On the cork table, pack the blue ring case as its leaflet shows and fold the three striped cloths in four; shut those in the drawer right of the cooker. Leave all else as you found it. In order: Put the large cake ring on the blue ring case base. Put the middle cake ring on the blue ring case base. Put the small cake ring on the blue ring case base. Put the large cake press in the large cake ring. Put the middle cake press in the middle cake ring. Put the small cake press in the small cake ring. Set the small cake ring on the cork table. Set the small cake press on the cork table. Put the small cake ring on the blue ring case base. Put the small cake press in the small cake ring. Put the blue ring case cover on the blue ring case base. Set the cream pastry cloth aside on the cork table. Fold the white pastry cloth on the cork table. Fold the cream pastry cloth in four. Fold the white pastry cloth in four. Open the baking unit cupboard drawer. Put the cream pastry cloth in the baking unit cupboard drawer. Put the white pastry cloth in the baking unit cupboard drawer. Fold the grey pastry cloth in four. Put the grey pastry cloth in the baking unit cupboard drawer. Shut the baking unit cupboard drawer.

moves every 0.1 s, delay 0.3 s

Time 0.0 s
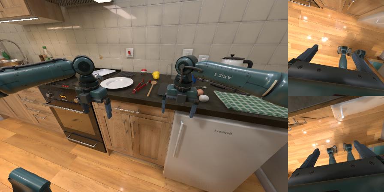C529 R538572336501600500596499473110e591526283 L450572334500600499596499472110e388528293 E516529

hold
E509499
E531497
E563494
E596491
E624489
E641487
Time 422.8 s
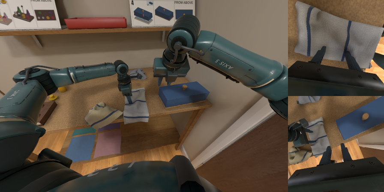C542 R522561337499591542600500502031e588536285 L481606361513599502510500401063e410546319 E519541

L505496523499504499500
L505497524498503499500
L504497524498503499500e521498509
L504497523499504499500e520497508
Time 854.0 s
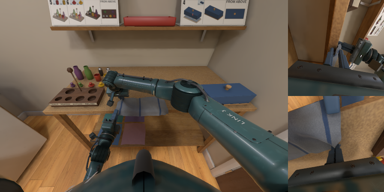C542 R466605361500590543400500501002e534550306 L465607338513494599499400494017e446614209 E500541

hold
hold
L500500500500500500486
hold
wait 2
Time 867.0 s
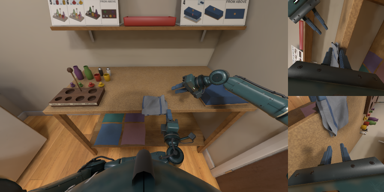C542 R544587361437565543428431500027e621560275 L537604333511500599500600500023e456609266 E500541

L499502493500504500500
L500501497500502500503
hold
L500500500
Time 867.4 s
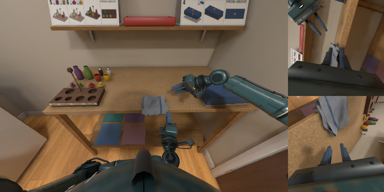C542 R544587361437565543428431500027e621560275 L536605328519500598500600500023e451610265 E500541

hold
hold
R500500499500500500503 L498499500
R500498496501502502500 L488497500498500500500
R499495493503505504503 L477494500496499501500
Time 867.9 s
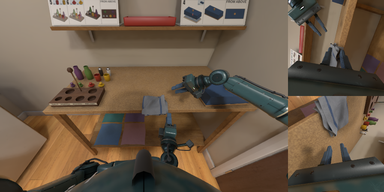C542 R544587361437565543428431500027e621560275 L536606327521500598500600500026e450611265 E500541

R499494491504507505500 L472492499496499501500e477500500
R499494490504507506500 L471491499496499501500e476499501
R499494491503506506500 L471491499496498501500e477499499
R499494491503506506503 L471492499495498501500e478499498
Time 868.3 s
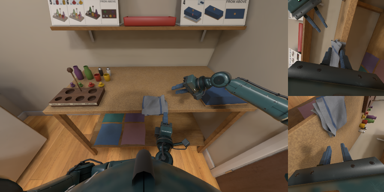C542 R544586359437560549431427502030e624559271 L528603327521505598499600495026e443611265 E500541

R499494490504507505500 L471492500495499501500
R499494490504507505500 L471492502496499501500
R499495490504506505500 L472492503495497501500
R499496489504506506504 L471492505494496501500
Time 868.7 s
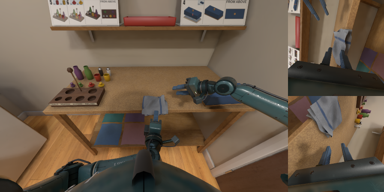C542 R544584355437553557438422504033e626559266 L517600327519511598498599489026e435611264 E500541

R497497487504507506500 L471492507494497500500
R496498486504507506500 L471492508494497500500e482493504
R496500485504508506500 L471492508494496501500e484492506
R496500484505508507504 L472492508493496501500
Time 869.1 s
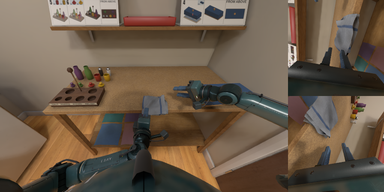C542 R544581350440545566444417505037e629558260 L505597329515519597497598481026e427609264 E500541

R496500483505508507500 L471492508493497501500
R496500483505508506500 L471492508494497500500
R496500483505508506500 L472491508494496500500
R496500484505507507504 L472490509493496501500
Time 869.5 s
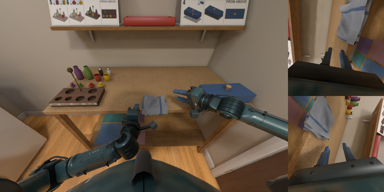C542 R542581343444534575453412505041e630561254 L493594332510529595497596471026e420606266 E500541

R496502485504507507500 L472487509493497501500
R494503486504508507500 L472485510493498500500
R493506489505508506500e485532486 L473483510492498500500
R492508492505507505504e482533486 L474482510492498500500
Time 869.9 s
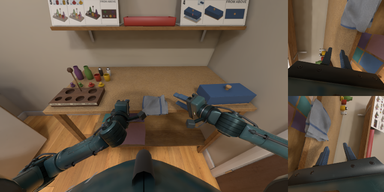C542 R540582336450524583463407504045e629569247 L481590336505538592498592462026e413603267 E500541

R492510493504507505500 L474481510493498500500
R491511494504507506500 L473481511493498500500
R490513495504507505500 L473481511492498500500
R489513496503506505504 L475483509492498500500
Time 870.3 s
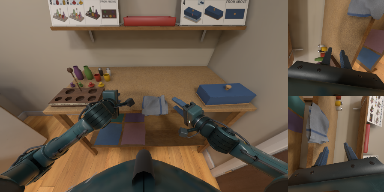C542 R537585331459514590472404502049e621586238 L468581341502549587499587451026e407596273 E500541

R490513495503506505500 L485489505
R490513495504506506500 L495496502
R491514496504507505500 L500500501500500500500
R491513497504507505503 L500500500
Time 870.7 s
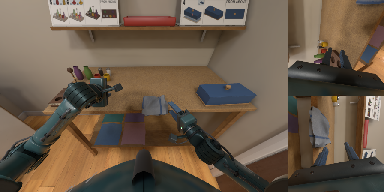C542 R532590329467506594480402499053e608600230 L458575345500557582500582443026e404590277 E500541

R492513497504506505500
R492513498503505505500
R493513500503505505500
R494513501503505504500
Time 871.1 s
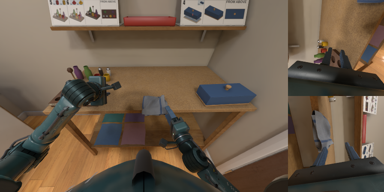C542 R529595328475499597486401496056e595607221 L458574345500558582500582442026e404590277 E500541

R496509500e484503493
R499503500501501500503e507500506
R500501500500500500504e517499513
R498505500501502502500e505501507 Le497497501
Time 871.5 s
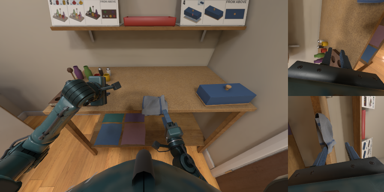C542 R526601327482494598492401493056e579612212 L458574345500557582500582443026e404590277 E500541

R496509501502504503500
R495508500502503503500e493502502
R498504500e507500509
Re516498514
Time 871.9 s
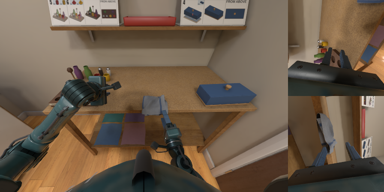C542 R525602327485492599494401491060e581612214 L458574345500557582500582443026e403590277 E500541

R499504500501502501500
R496510500502504503500e495503506
R495509500e498503509
R498504501501501501500e508500513
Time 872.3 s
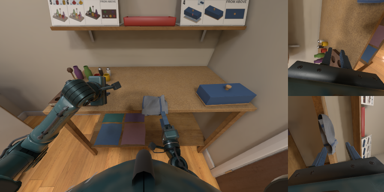C542 R524605327488490599496401489060e582612218 L458574345500557582500582443026e403589277 E500541

R500501500500500500504e513498515
R498505500501502501500e506499512
R496510501502504503500
R496509500502503503500
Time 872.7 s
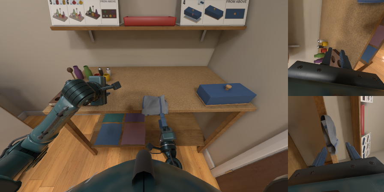C542 R523607328491488599498401488060e583613221 L458574345500557582500582443026e403589277 E500541

R498504500
hold
hold
hold
